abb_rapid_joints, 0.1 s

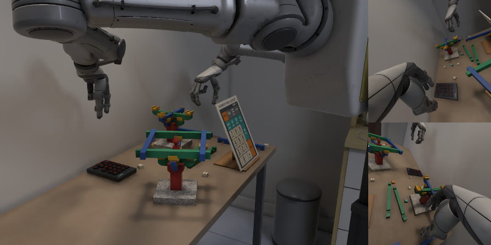R joints 48 49 -45 96 85 -63 -19, 667 -179 953, -8 6 -100, 44 90 2, 51, tips 13 17 134, 26 84 136, 6 85 135, -11 44 71. L joints 51 88 -64 124 74 -38 18, 577 338 1025, 0 0 -100, -79 62 0, 36, tips 14 -25 134, 26 -76 135, 7 -77 135, -10 -44 71. Torso joints 791. Base. Camera -317 814 1288, 72 -64 -29, -66 -75 0
T_ROB_R: MoveAbsJ [48.2,49.2,-44.8,96.2,84.6,-62.6,-18.5], vmax, fine, tool0;
T_ROB_R: g_MoveTo 51.1;
T_ROB_R: Set_thumb [13.0,17.0,134.5];
T_ROB_R: Set_index [25.7,84.0,135.6];
T_ROB_R: Set_middle [6.5,84.6,135.3];
T_ROB_R: Set_ring [-10.6,43.7,71.1];
T_ROB_L: MoveAbsJ [51.4,88.0,-64.1,124.3,74.0,-38.3,17.5], vmax, fine, tool0;
T_ROB_L: g_MoveTo 35.6;
T_ROB_L: Set_thumb [14.3,-24.7,134.3];
T_ROB_L: Set_index [26.0,-76.0,135.4];
T_ROB_L: Set_middle [7.1,-76.8,135.4];
T_ROB_L: Set_ring [-10.4,-43.8,70.9];
Set_torso [790.7];
Set_base [0.0,0.0,0.0];

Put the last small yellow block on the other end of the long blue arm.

T_ROB_R: MoveAbsJ [41.4,54.6,-43.9,106.0,76.2,-58.0,-5.8], vmax, fine, tool0;
T_ROB_R: Set_thumb [12.7,17.1,134.4];
T_ROB_R: Set_index [25.7,83.9,135.6];
T_ROB_R: Set_ring [-10.6,44.0,70.4];
T_ROB_L: MoveAbsJ [51.4,87.9,-64.1,124.3,73.9,-38.4,17.6], vmax, fine, tool0;
T_ROB_L: Set_thumb [14.5,-24.7,134.3];
T_ROB_L: Set_middle [7.1,-77.2,134.8];
T_ROB_L: Set_ring [-10.4,-43.7,70.5];
